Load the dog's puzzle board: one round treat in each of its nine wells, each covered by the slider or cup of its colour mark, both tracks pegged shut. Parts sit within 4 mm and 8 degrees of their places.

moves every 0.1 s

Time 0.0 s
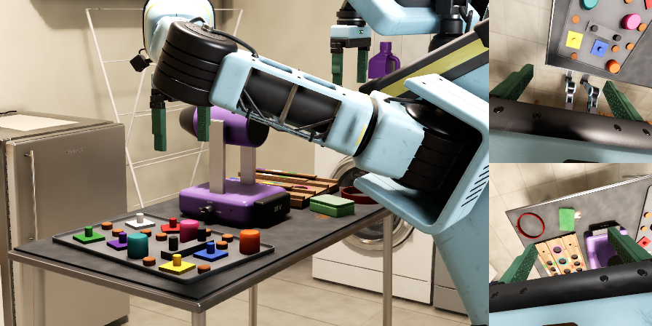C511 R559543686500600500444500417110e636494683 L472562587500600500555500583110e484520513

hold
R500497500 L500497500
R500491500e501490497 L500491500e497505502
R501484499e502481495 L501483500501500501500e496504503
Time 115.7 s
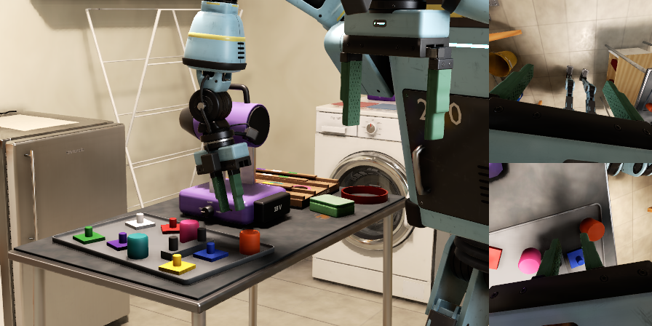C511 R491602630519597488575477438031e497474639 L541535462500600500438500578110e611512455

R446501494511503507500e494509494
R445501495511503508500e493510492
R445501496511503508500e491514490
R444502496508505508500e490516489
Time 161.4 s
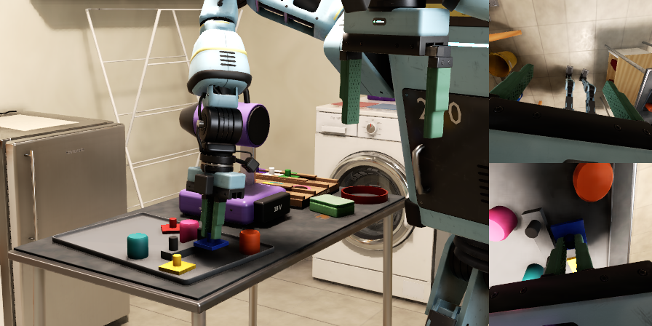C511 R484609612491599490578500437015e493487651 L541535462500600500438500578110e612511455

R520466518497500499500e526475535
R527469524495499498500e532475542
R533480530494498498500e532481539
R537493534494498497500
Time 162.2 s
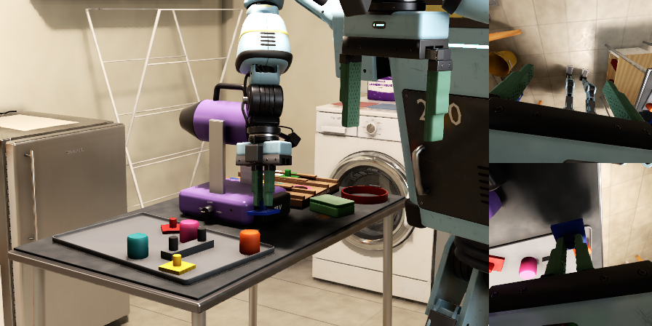C511 R511602639499596473581485443015e515478682 L541536462500600500438500578110e611511455

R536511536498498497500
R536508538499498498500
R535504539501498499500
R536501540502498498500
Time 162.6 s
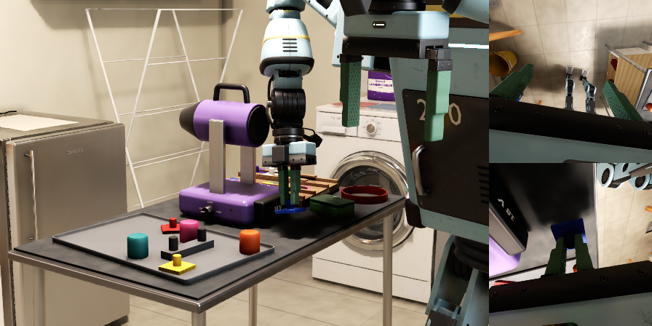C511 R526605656502596472582483445015e526479692 L541535462500600500438500578110e611511455

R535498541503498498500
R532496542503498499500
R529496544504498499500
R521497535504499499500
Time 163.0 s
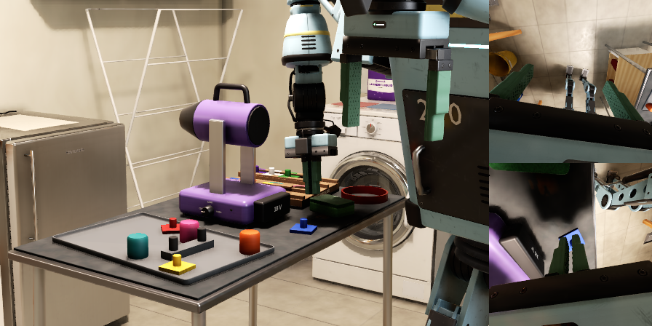C511 R539603674504597477583484447007e536474694 L541535462500600500438500578110e611511455

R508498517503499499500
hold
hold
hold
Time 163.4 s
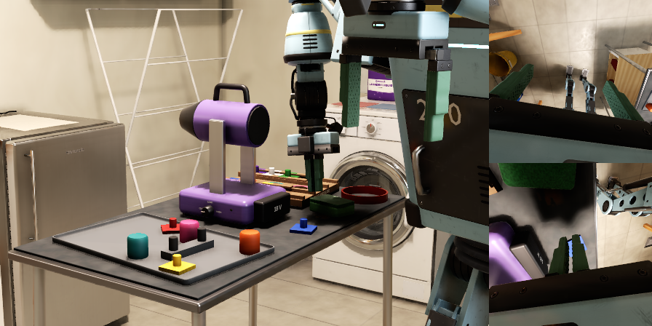C511 R540603676505598479584485447007e537473693 L541536462500600500438500578110e611511455

hold
R498502496499499502523
R495504491498497504500
R493505486498495505500
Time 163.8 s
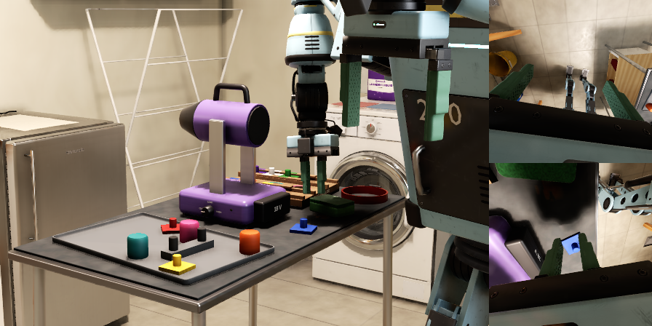C511 R538604674502597477586487450030e539474695 L541535462500600500438500578110e611511455

R492507483498495506500
R491508481497494508500
R490508481496494508500
R490507481497494508500
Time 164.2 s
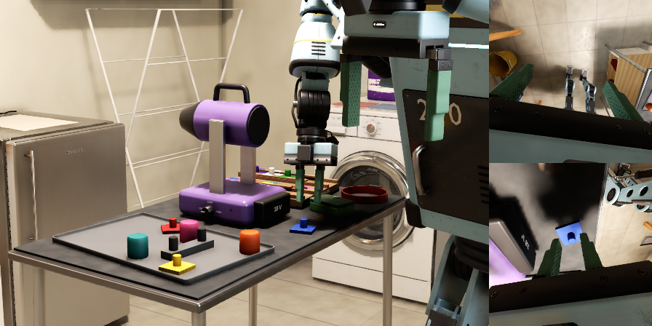C511 R535608666493596472591494458030e545480702 L541535462500600500438500578110e611511455

R491507482497494507500
R493506485497496506500
R494505490498497505500
R497502494
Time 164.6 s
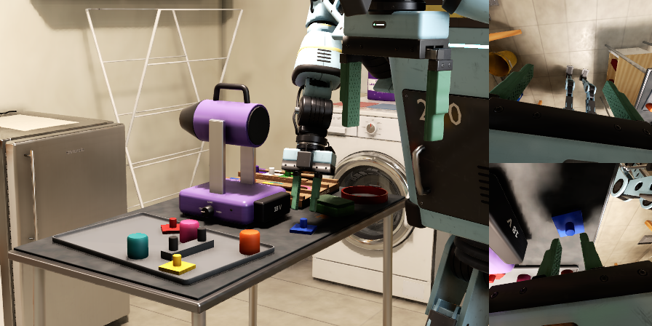C511 R532610660487594468593501464030e550488706 L541535462500600500438500578110e611511455

hold
hold
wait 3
R500501501
hold
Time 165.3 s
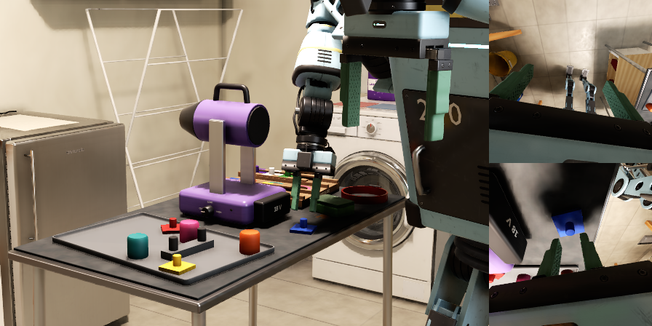C511 R532610660487594468593501464030e550488707 L541535462500600500438500578110e611511455

hold
hold
R501509500
R501518500
R500518500
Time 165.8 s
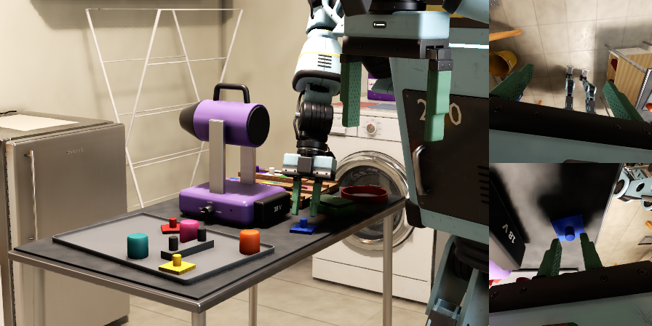C511 R532614660487594468593501464030e550493708 L541536462500600500438500578110e611511455

R500512500
R501506500
R501503500
hold
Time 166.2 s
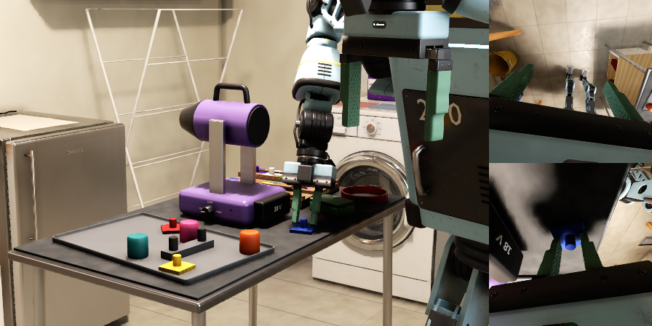C511 R532618660487594468593501464030e550497710 L541536462500600500438500578110e611511455

hold
R499500500500500500479
hold
R500500500
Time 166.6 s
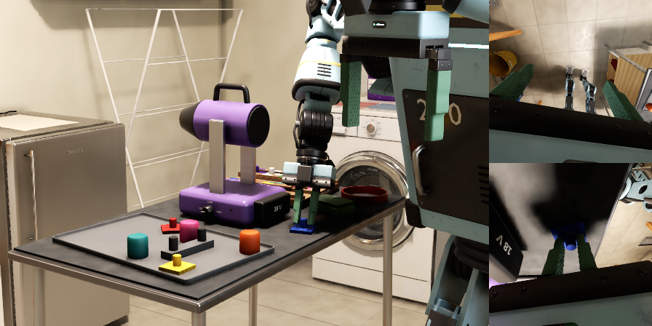C511 R532618660487594468593501464015e550497710 L541535462500600500438500578110e611511455

hold
R501499501
R502495504
R505488507
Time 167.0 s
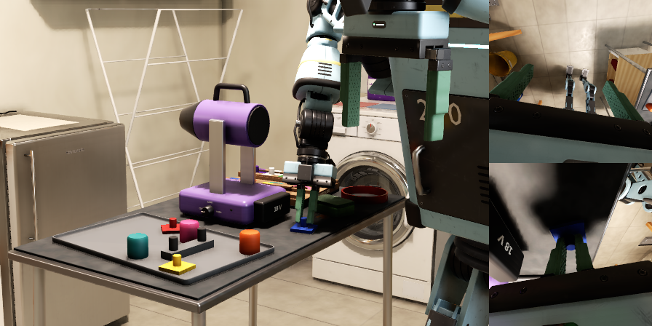C511 R533617661487594468593501464015e551496709 L541536462500600500438500578110e611511455

R510478514501502501500
R513470522501503501500
R515469530502503500500
R516473536504504499500
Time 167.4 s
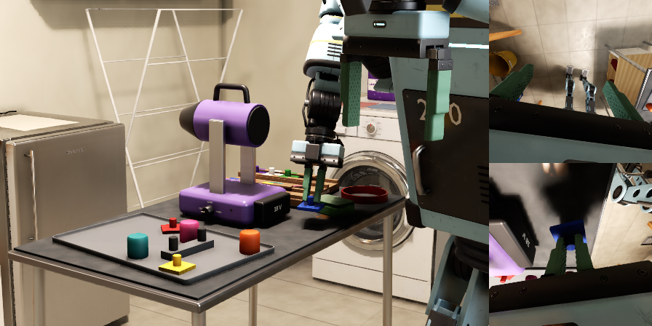C511 R538605670485594471592502461015e559480704 L541535462500600500438500578110e611511455

R514480542505505499500
R511485546505505499500
R506490548504504498500
R500493549503504497500
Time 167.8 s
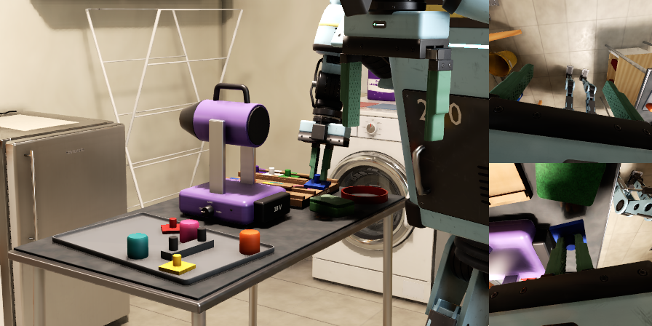C511 R542598689485597479589504455015e562469698 L541535462500600500438500578110e611511455

R492498548501503497500
R487502546501503496500
R484507543
R483511538502502499500
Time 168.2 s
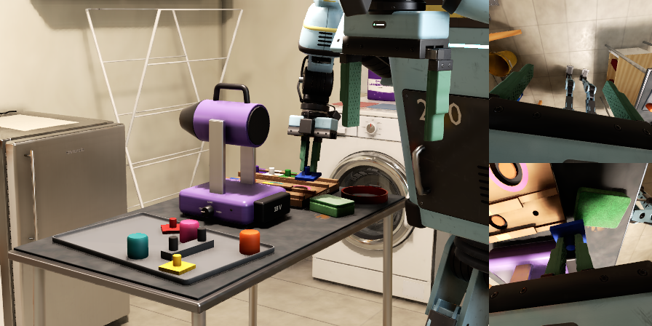C511 R537599709489597480587500451015e552472698 L541536462500600500438500578110e611511455

R487512528
R493509517
R497505507
R500502502501501500500
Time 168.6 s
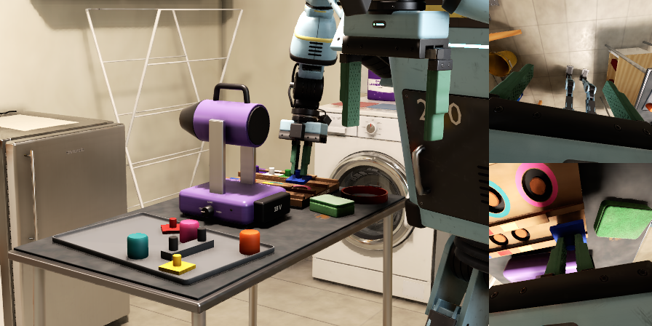C511 R533602718489598482587501450015e548477701 L541535462500600500438500578110e611511455

hold
hold
R500509500
R500517500
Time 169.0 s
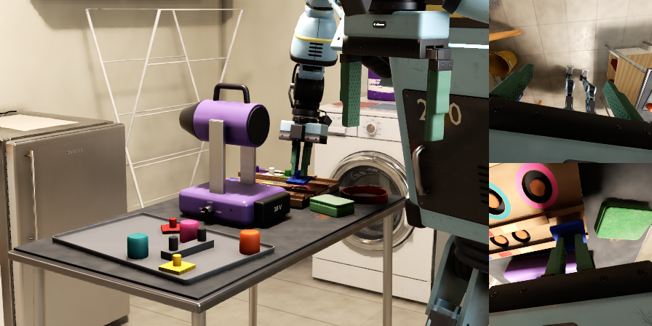C511 R533604718489598482586501449015e548478701 L541536462500600500438500578110e611511455

R500516500
R500510500
R500506498
R499503497
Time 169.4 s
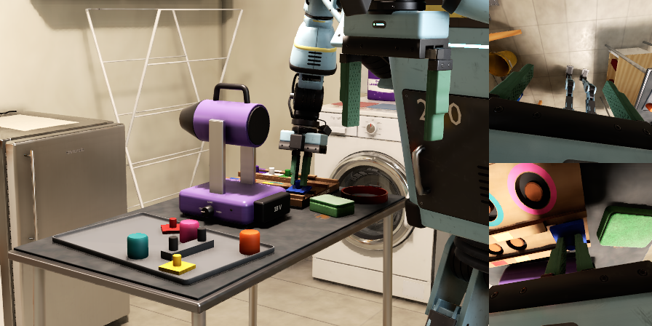C511 R533609717489598482586501449015e548483704 L541535462500600500438500578110e611511455

R499501498497500502500
R500501499494500503500
R500503500493500504500
R500504501494500504500
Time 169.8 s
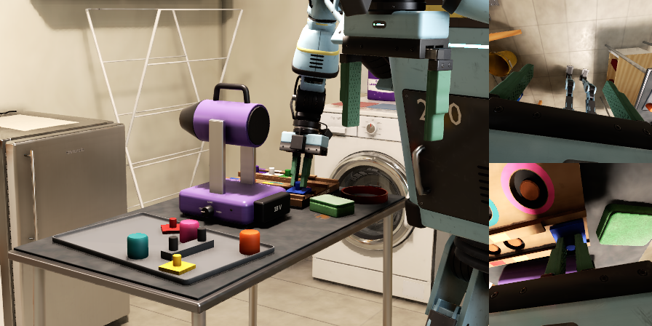C511 R533610717485596476586501449015e551485705 L541535462500600500438500578110e611511455

R500504501495500503500
R501503501497500502500
R501502501
hold
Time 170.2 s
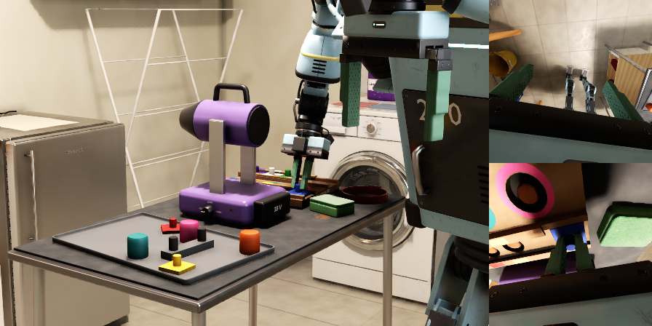C511 R533611717482594471586501449015e553488707 L541536462500600500438500578110e611511455

hold
hold
R500500500500500500510
R500500500500500500506
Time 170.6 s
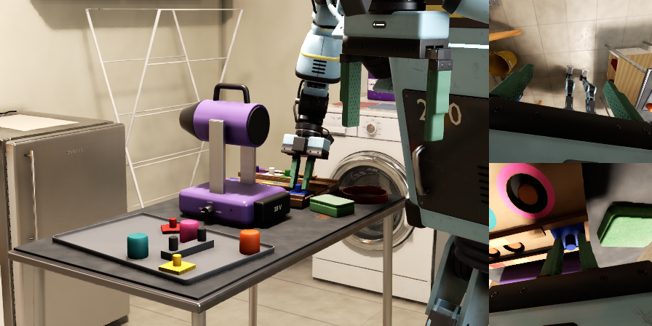C511 R533611717482594471586501449025e553488707 L541536462500600500438500578110e611511455

hold
hold
R497500502
R492500505
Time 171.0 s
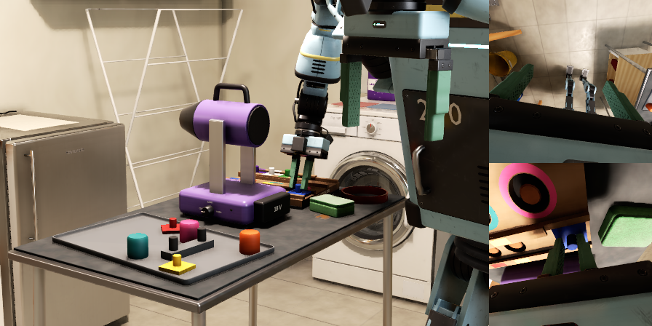C511 R532611718482594471586501449021e553488707 L541535462500600500438500578110e611511455

R483500509
R473500515
R467500520
R464499522
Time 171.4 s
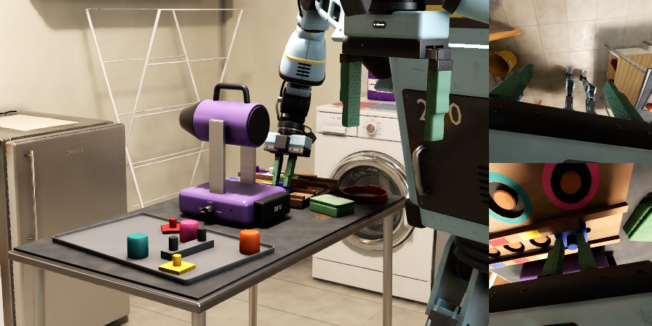C511 R520611725482594471586501449021e545492707 L541536462500600500438500578110e611511455

R464499521
R464500521
R464500521
R464500522
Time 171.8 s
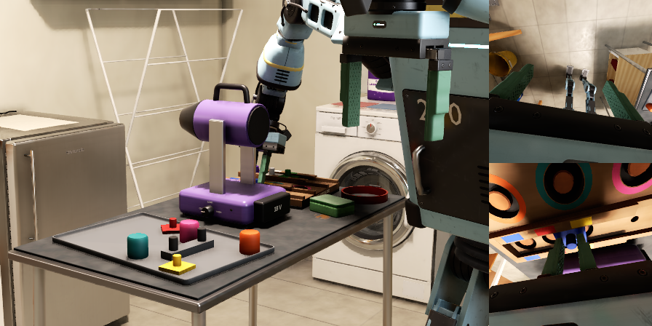C511 R504611734482594470586501449021e536499706 L541535462500600500438500578110e611511455

R465500522
R466500521
R470500517
R479500512
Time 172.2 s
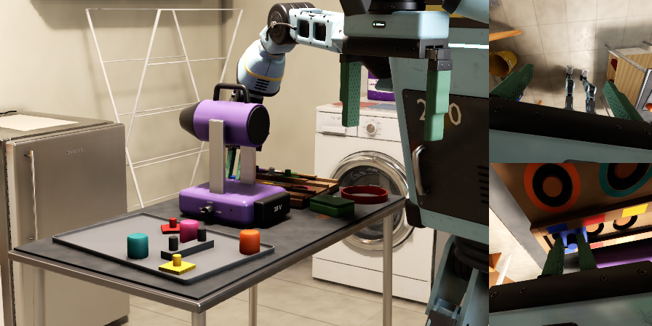C511 R491611742482594470586501449021e528510704 L541535462500600500438500578110e611511455

R488500507
R495500503
R499500501
hold
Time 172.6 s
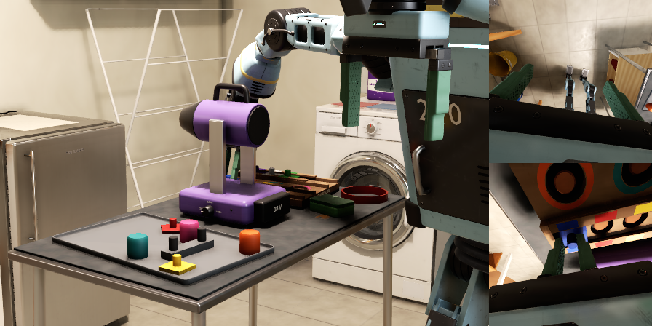C511 R489611743482594471586501449021e526513703 L541535462500600500438500578110e611511455

hold
hold
R500492500
R502482499
R511473496e517468504
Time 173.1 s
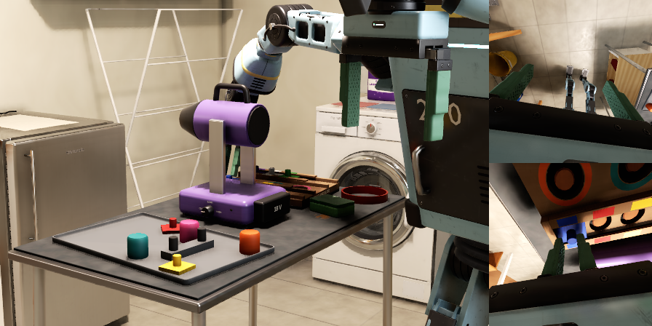C511 R489607743482594471586501449021e527510704 L541535462500600500438500578110e611511455

R520471491500499499500e522460502
R533479483500498499500
R543492477500497498509
R547502474499497497500
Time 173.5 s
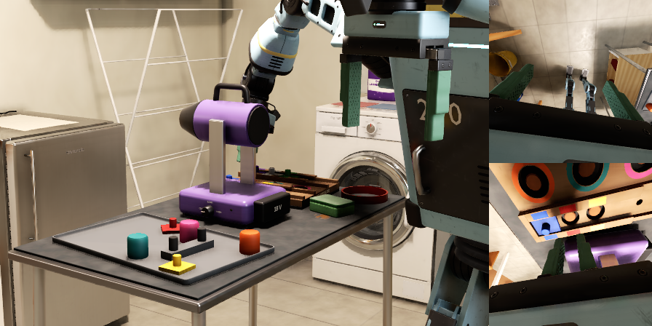C511 R502598736484594471587500451025e537493704 L541536462500600500438500578110e611511455

R547508472499497496500
R547510470499497496500
R545510468500497495500
R542508466500496494500
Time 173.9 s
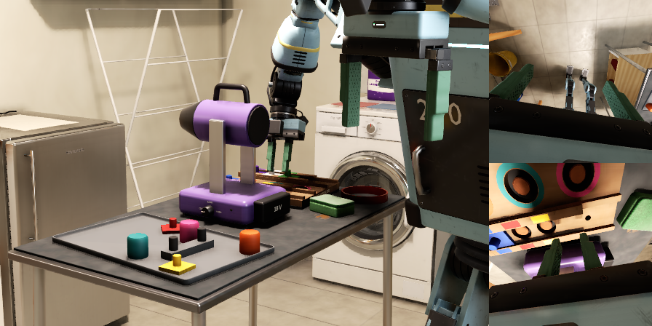C511 R522603724491595470589495455030e544485703 L541535462500600500438500578110e611511455

R539507463500496494500
R535505458499496494500
R532502455499495494500
R525502452499494494500
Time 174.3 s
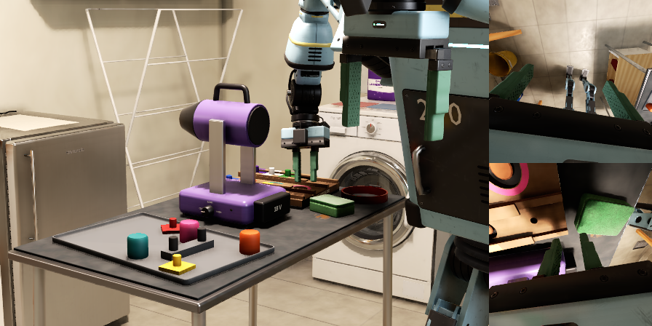C511 R538605706501595470591487461030e545479701 L541535462500600500438500578110e611511455

R518502449499494494500
R511503447498494495500
R505503446498494496500
R498502446497494497500
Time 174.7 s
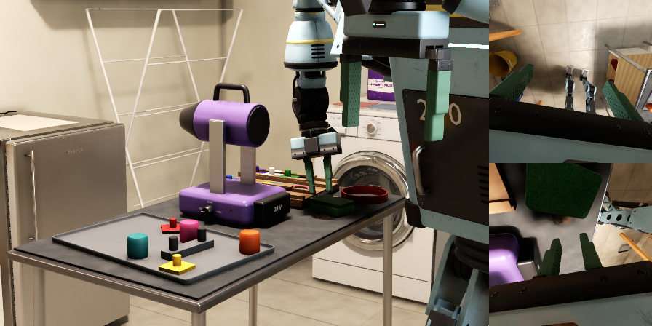C511 R544606684511594469593480470030e538477697 L541535462500600500438500578110e611511455

R493502446497493498500
R487501447497493499500
R482501448497493500500
R478500451497493500500
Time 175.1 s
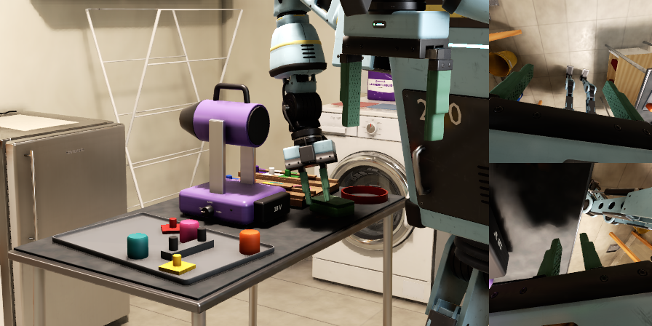C511 R539607661516593467595477481030e526480692 L541535462500600500438500578110e611511455

R474499452497493501500
R470497455498493502500
R467496459499493503500
R461495463500493504500
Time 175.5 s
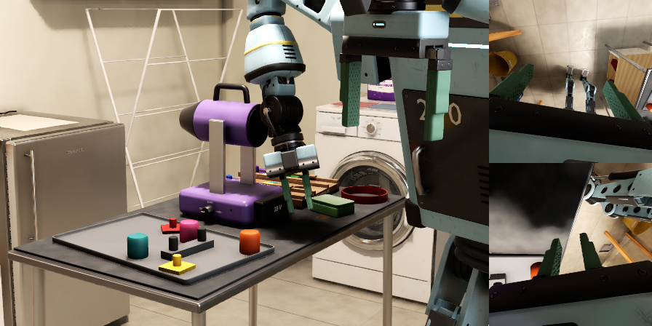C511 R528606641518592466597478492030e511481680 L541535462500600500438500578110e611511455

R456493468500492505500
R452492477502491506500
R447491487505491507500
R447493498507492507500
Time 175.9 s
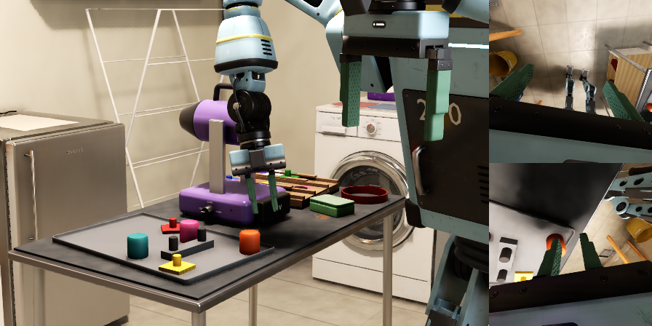C511 R508603630515595473599486504030e503475660 L541535462500600500438500578110e611511455

R446495508508493507500
R448499518508494506500
R449502525509494506500e492503480
R452505530510495506500e491508486
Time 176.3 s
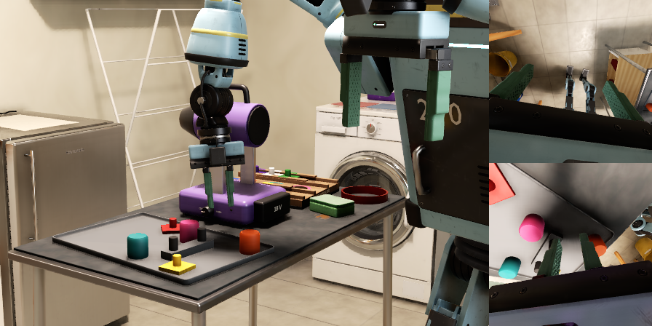C511 R485602636508599486599494512030e499473646 L541535462500600500438500578110e611511455

R455507532509496506500e490511488
R457509534508497506500e489516494
R461509533507497505500
R470508527505497503500
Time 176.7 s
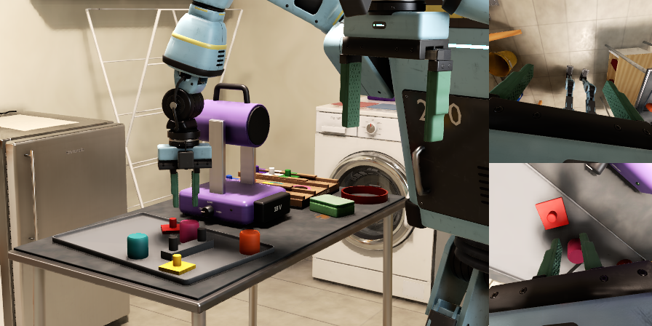C511 R466605650500600498598500517030e495480643 L541536462500600500438500578110e611511455

R481506518
R491503509
hold
R500500500
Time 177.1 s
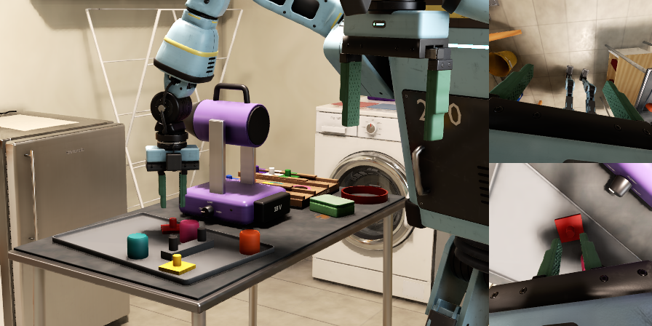C511 R461607655499600499598501519030e493483645 L541535462500600500438500578110e611511455

hold
hold
hold
R500509500
R499517500
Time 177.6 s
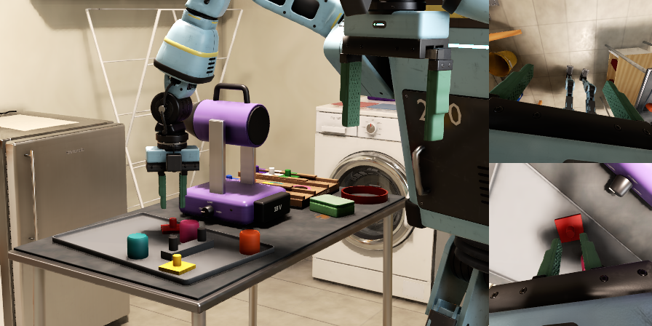C511 R461608655499600500598501519030e493484645 L541535462500600500438500578110e611511455

R499519500
R499516500
R500511500
R500507500
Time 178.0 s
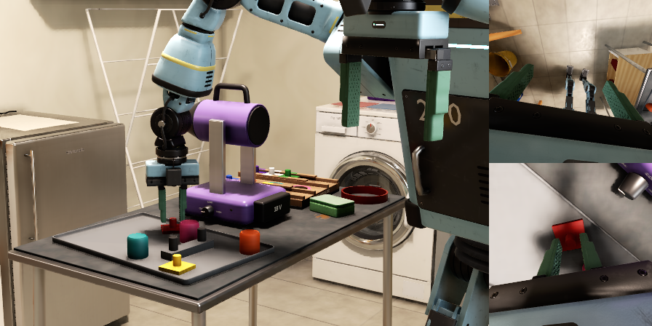C511 R461615655499600500598501519030e490490646 L541536462500600500438500578110e611511455

hold
R500502500
R500501500500500500479
hold
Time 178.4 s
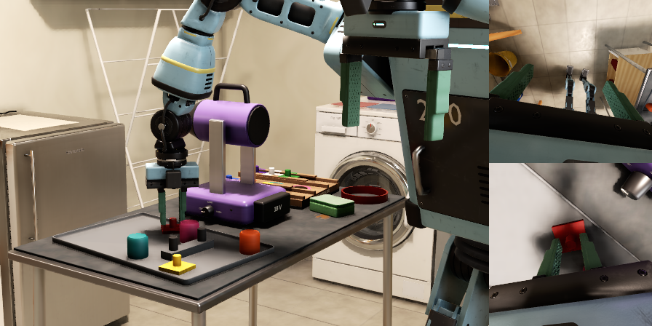C511 R460616655499600500598501519027e490491646 L541535462500600500438500578110e611511455

hold
hold
R500498500
R500492500
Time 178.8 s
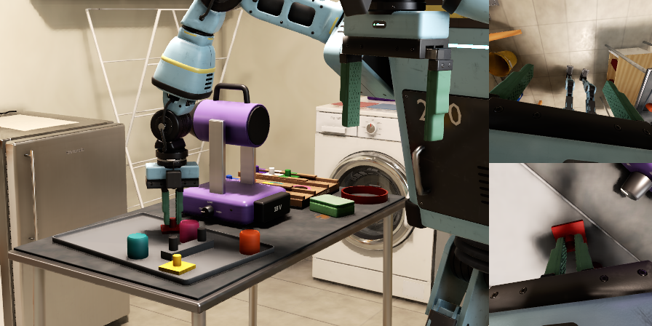C511 R460616655499600500598501519015e490491646 L541536462500600500438500578110e611511455

R502483498
R509471492499500500500
R518465484498501499500
R529472475496502498500
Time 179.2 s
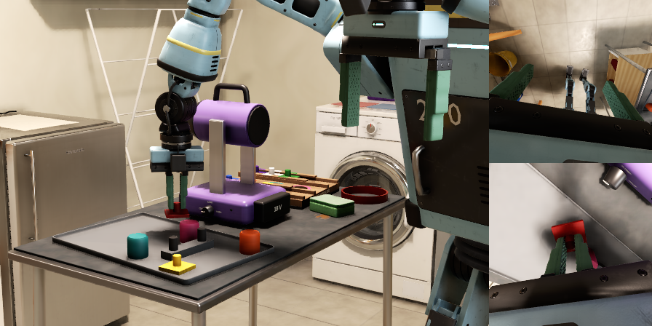C511 R464605651499600498598501518015e495480644 L541535462500600500438500578110e611511455

R538484469495502496500
R543493468494503494500
R545497470493504493500
R548497473493505491500
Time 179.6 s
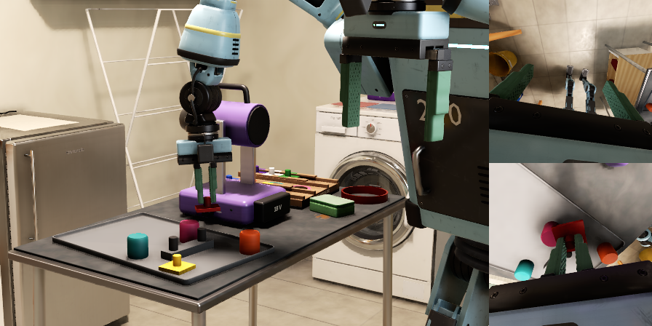C511 R483600638507599490599495514015e500472644 L541536462500600500438500578110e611511455

R550497478495506490500
R553498483496507489500
R554498489498508488500
R555499497500509486500
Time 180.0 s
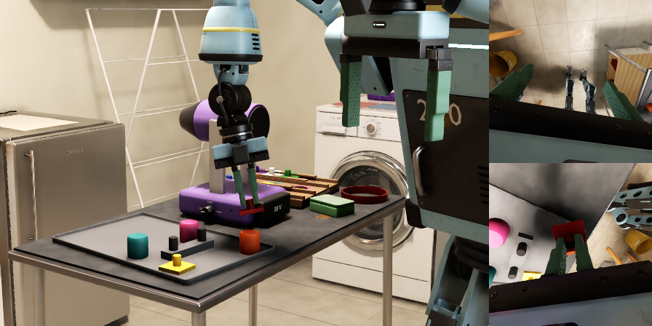C511 R506599632521596483598480504015e501470646 L541536462500600500438500578110e611511455

R554501506501509486500
R552504516503509487500
R549505525505508488500
R544506533506508490500
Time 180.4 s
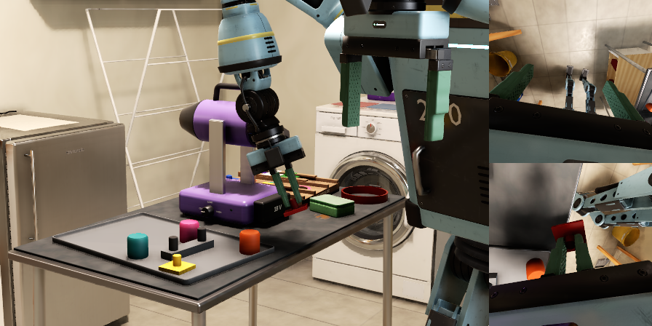C511 R528601638536592483592462490015e500474650 L541535462500600500438500578110e611511455

R539507539507507492500
R533506543508506494500
R529505546509506497500
R525502549510506500500
